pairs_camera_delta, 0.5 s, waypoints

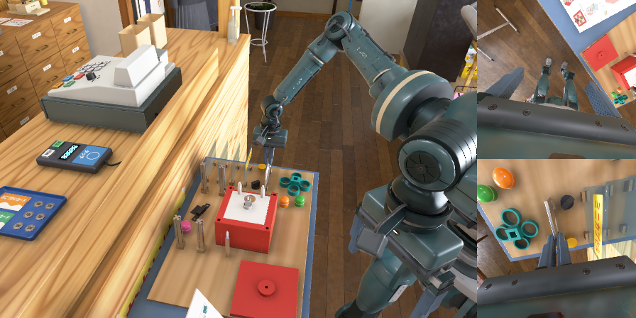R 104 4 1265, -1 80 60, -98 -14 16, 5. L 202 161 496, -1 79 61, -42 -55 72, 110. Base. Camera 876, 1 -79 -61

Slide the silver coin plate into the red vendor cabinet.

R: position x=+0 y=-14 z=-11 rotation rx=+0.0 ry=+0.3 rz=-0.3 grip=-5 | L: position x=+0 y=+0 z=+0 | base forward=+0 left=+0 turn_left=+0.0
